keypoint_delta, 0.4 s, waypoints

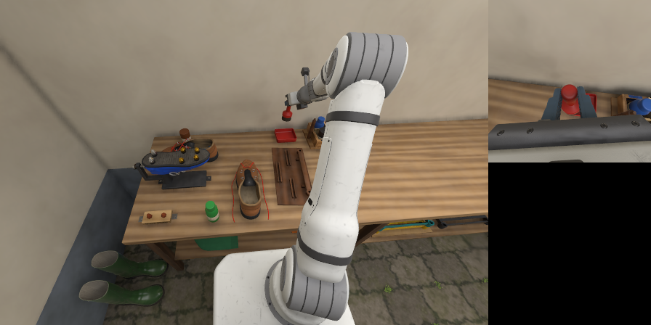R 210 505 780, -21 68 70, 96 0 29, 25. Base. Head -5 50. Camera 761, 0 77 64, 100 0 0

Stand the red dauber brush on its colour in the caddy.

R646501499529501511522501497 B500500500
